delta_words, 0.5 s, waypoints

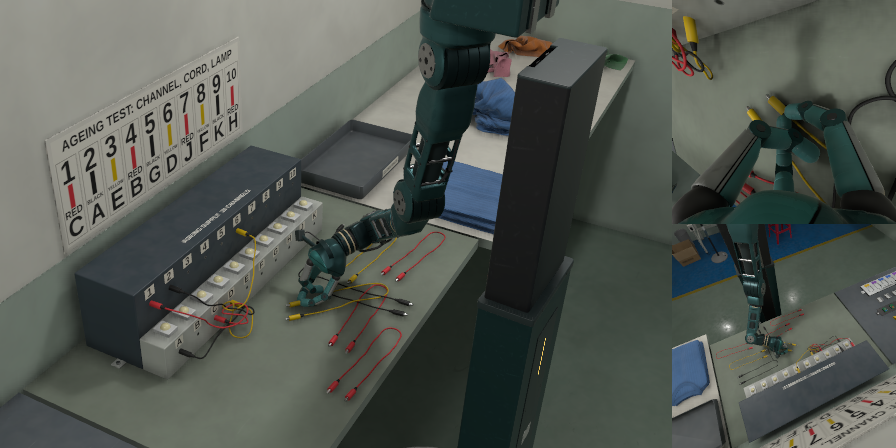R -47 1214 1586, -51 81 -28, 71 59 38, 15, tips 0 30 107, 9 5 150, -7 4 149. Base. Camera 2009, 1 53 84, 100 -3 0

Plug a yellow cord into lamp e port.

R left 7 up 23 away 6 tipaway 3 cw 2 close 15t500500500i490495494m511493493 B500500500
